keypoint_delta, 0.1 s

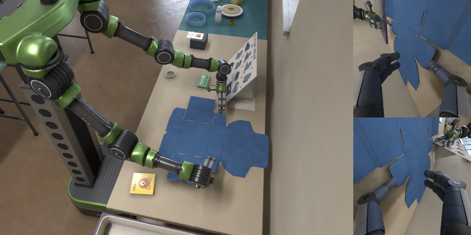R 149 1185 720, 35 49 80, 19 -87 45, 56, tips 0 -41 146, 12 33 146, -12 33 146. L 239 1185 1090, -5 49 -87, 3 87 48, 57, tips 0 41 146, 12 -33 147, -12 -33 147. Base. Camera 1243, -1 75 66, 100 1 0

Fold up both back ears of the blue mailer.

R500486508505483512500495498t500510499i500500500m500500500 L496485493499483488500496502t500490500i500500500m500500500 B500500500
